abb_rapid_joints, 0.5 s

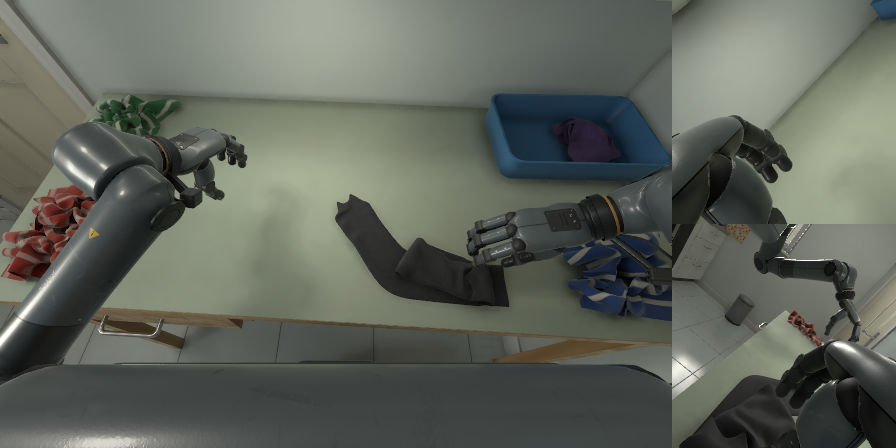R joints -26 53 21 131 114 -85 -71, 321 -267 894, 1 32 -95, -1 95 32, 48, tips 17 15 124, 26 79 124, 6 79 124, -15 79 121. L joints -6 44 -13 143 28 -72 23, 467 198 932, 15 -6 -99, -93 34 -16, 54, tips 17 -11 123, 27 -82 125, 6 -82 124, -16 -82 121. Torso joints 633. Base. Head 0 60. Camera 116 0 1370, 50 0 -87, 0 -100 0
T_ROB_R: MoveAbsJ [-26.2,53.5,20.7,131.1,113.6,-85.4,-70.5], vmax, fine, tool0;
T_ROB_R: g_MoveTo 47.8;
T_ROB_R: Set_thumb [16.9,14.8,123.6];
T_ROB_R: Set_index [26.5,79.2,124.3];
T_ROB_R: Set_middle [5.6,79.0,124.4];
T_ROB_R: Set_ring [-15.5,79.1,121.1];
T_ROB_L: MoveAbsJ [-5.8,44.2,-12.6,143.4,28.5,-72.2,23.1], vmax, fine, tool0;
T_ROB_L: g_MoveTo 54.4;
T_ROB_L: Set_thumb [17.1,-11.0,123.2];
T_ROB_L: Set_index [26.8,-82.0,124.6];
T_ROB_L: Set_middle [5.6,-81.8,124.5];
T_ROB_L: Set_ring [-15.7,-81.9,120.7];
Set_torso [632.5];
Set_base [0.0,0.0,0.0];
Set_head [0.0,60.2];

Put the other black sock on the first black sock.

T_ROB_R: MoveAbsJ [-13.1,59.9,3.5,139.0,95.1,-72.2,-46.5], vmax, fine, tool0;
T_ROB_R: g_MoveTo 48.3;
T_ROB_R: Set_thumb [17.1,14.6,123.3];
T_ROB_R: Set_index [26.4,79.2,124.8];
T_ROB_R: Set_middle [5.6,79.3,124.5];
T_ROB_R: Set_ring [-15.9,79.3,121.1];
T_ROB_L: g_MoveTo 54.2;
T_ROB_L: Set_thumb [17.2,-10.9,123.3];
T_ROB_L: Set_index [26.4,-82.3,124.5];
T_ROB_L: Set_middle [5.6,-81.2,124.4];
T_ROB_L: Set_ring [-15.5,-82.0,120.7];
